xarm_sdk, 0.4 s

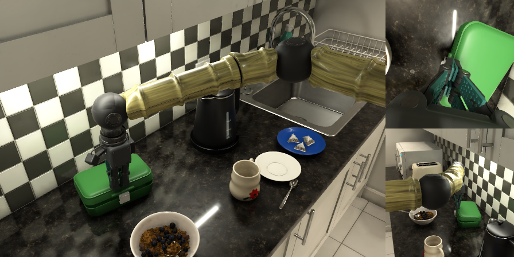R 892 -494 98, 3 -2 -100, 51 -86 3, 0. Camera 724 210 751, -4 -82 -56, -100 5 0
arm.set_servo_cartesian([891.9, -493.6, 98.3, 178.1, -1.1, 30.7])
arm.set_gripper_position(0)

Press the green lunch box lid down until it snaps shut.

arm.set_servo_cartesian([890.9, -495.0, 70.0, 179.1, -0.8, 30.8])
arm.set_gripper_position(38)
